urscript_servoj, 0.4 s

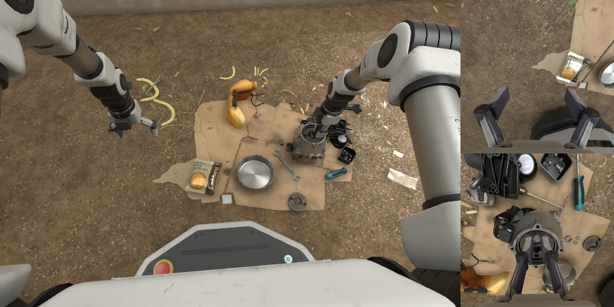R joints 97 15 68 -3 -29 76, 610 -378 152, 0 0 -100, -100 -4 0, 14. L joints 119 0 96 0 -22 0, 563 248 271, 0 0 -100, 0 -100 0, 96. Torso joints 105. Camera 120 -6 900, 49 -4 -87, -8 -100 0
servoj([1.6979, 0.2537, 1.1909, -0.0606, -0.5025, 1.3281]) # right
rq_move(217) # right
servoj([2.0693, 0.0002, 1.6828, -0.0030, -0.3827, 0.0028]) # left
rq_move(0) # left
set_torso([0.105])

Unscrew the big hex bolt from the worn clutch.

servoj([1.7005, 0.2549, 1.1944, -0.0595, -0.5041, 1.1488]) # right
rq_move(177) # right
servoj([2.0688, -0.0006, 1.6819, -0.0021, -0.3831, 0.0022]) # left
